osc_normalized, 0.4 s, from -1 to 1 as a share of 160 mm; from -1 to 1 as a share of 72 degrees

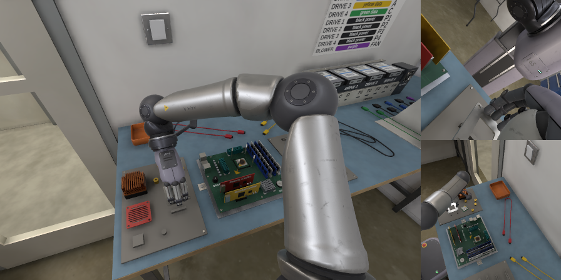R 395 -111 69, 0 -1 -100, -98 19 0, 45, tips 12 11 104, 18 67 105, 3 70 105, -11 63 102. Base. Head -30 42. Camera 123 -42 476, 64 -37 -67, -50 -87 0

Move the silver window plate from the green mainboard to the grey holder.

[0.001, 0.011, -0.200, 0.000, 0.000, 0.000, 0.26, 0.000, 0.000, 0.000, 0.000, 0.000, 0.000, 0.000, 0.000, 0.000, 0.000, 0.000, 0.000, 0.000, 0.000, 0.000, 0.000, 0.000]
